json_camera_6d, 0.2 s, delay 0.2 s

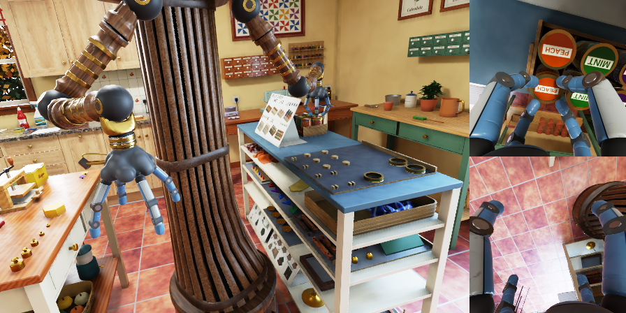R -249 145 720, 8 94 33, 73 -28 62, 195, tips 0 -110 179, 109 0 179, 0 109 179, -109 0 179. L 537 -280 1810, 9 94 33, -95 -2 31, 51, tips 0 35 179, 36 0 179, 0 -35 179, -35 0 179. Base. Camera 505, -9 -94 -33
{"right": {"position": [-0.249, 0.145, 0.720], "rotation": [-0.679, -0.187, 0.710, 0.729, -0.283, 0.623], "gripper": 0.195, "thumb": [0.000, -0.110, 0.179], "index": [0.109, 0.000, 0.179], "middle": [0.000, 0.109, 0.179], "ring": [-0.109, 0.000, 0.179]}, "left": {"position": [0.537, -0.280, 1.810], "rotation": [-0.301, 0.339, -0.891, -0.949, -0.020, 0.313], "gripper": 0.051, "thumb": [0.000, 0.035, 0.179], "index": [0.036, 0.000, 0.179], "middle": [0.000, -0.035, 0.179], "ring": [-0.035, 0.000, 0.179]}, "base": [0.000, 0.000, 0.000]}

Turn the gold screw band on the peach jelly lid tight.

{"right": {"position": [-0.249, 0.145, 0.720], "rotation": [-0.679, -0.186, 0.710, 0.729, -0.283, 0.623], "gripper": 0.195, "thumb": [0.000, -0.110, 0.179], "index": [0.109, 0.000, 0.179], "middle": [0.000, 0.109, 0.179], "ring": [-0.109, 0.000, 0.179]}, "left": {"position": [0.540, -0.278, 1.811], "rotation": [-0.301, 0.339, -0.891, -0.949, -0.020, 0.313], "gripper": 0.069, "thumb": [0.000, 0.045, 0.179], "index": [0.045, 0.000, 0.179], "middle": [0.000, -0.045, 0.179], "ring": [-0.045, 0.000, 0.179]}, "base": [0.000, 0.000, 0.000]}
